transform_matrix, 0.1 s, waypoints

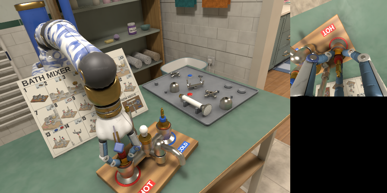R 722 -3 108, 1 -1 -100, -74 -67 -1, 25, tips 0 -19 147, 20 8 147, -17 13 147. Base. Camera 1072 -104 498, -74 42 -52, 56 82 -13
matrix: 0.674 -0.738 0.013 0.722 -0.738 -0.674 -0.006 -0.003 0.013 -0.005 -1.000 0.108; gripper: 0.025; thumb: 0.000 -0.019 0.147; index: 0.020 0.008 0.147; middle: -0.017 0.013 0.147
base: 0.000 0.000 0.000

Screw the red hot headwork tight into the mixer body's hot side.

matrix: 0.172 -0.985 0.010 0.722 -0.985 -0.172 0.000 -0.004 0.002 -0.010 -1.000 0.106; gripper: 0.011; thumb: 0.000 -0.024 0.146; index: 0.020 0.011 0.146; middle: -0.020 0.011 0.145
